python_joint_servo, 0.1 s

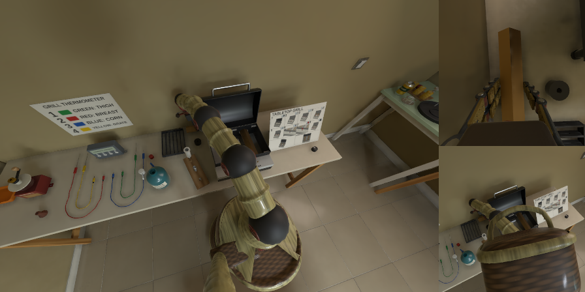R joints -12 61 20 39 -14 64 114, 814 107 52, -3 -23 -97, -100 9 1, 55. Torso joints 335. Base. Camera 51 173 952, 50 -17 -85, -31 -95 1
arm.servo_j([-0.211, 1.066, 0.356, 0.688, -0.244, 1.110, 1.986])
arm.gripper.move(0.055)
torso.move(0.335)
base.move(0.000, 0.000, 0.000)

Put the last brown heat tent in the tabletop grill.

arm.servo_j([-0.211, 0.986, 0.341, 0.722, -0.237, 1.175, 1.970])
arm.gripper.move(0.046)
